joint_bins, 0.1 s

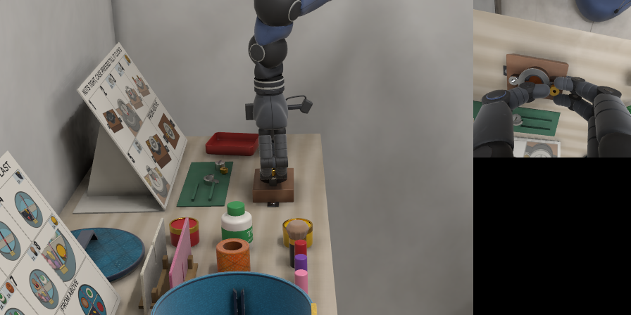R joints 120 45 -120 111 -75 17 50, 719 -291 854, 0 0 -100, -21 98 0, 5, tips 0 -15 158, 15 12 159, -15 13 159. Torso joints 505. Base. Camera 495 1182 1459, 19 -92 -36, -98 -18 -5

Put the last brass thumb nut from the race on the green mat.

130 127 124 128 131 129 91 0 128 128 128 128 128 128 128 128 128 129 128 128 128
